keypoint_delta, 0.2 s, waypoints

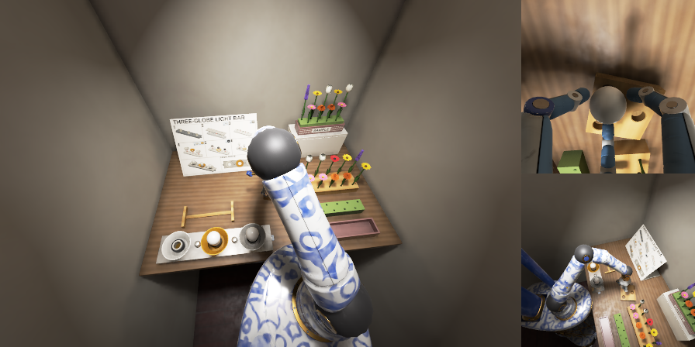R 43 707 463, 1 100 1, 48 -1 88, 56, tips 0 -36 146, 31 18 147, -31 18 146. Base. Camera 778, 0 79 61, 100 0 0

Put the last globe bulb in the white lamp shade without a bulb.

R500504500504500509495500491t500506500i495497500m505498500 B500500500
